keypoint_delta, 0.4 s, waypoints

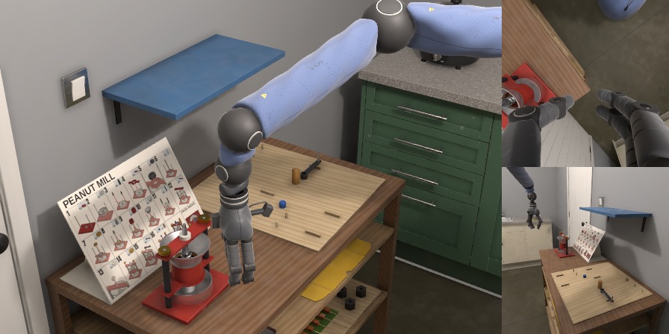R -45 1071 1376, 0 100 0, 25 0 -97, 38, tips 0 -31 176, 15 30 178, -15 30 178. Base. Camera 2129, -1 51 86, 100 1 0

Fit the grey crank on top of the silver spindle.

R514513548500501494498501505t500502500i500498500m500498500 B500500500
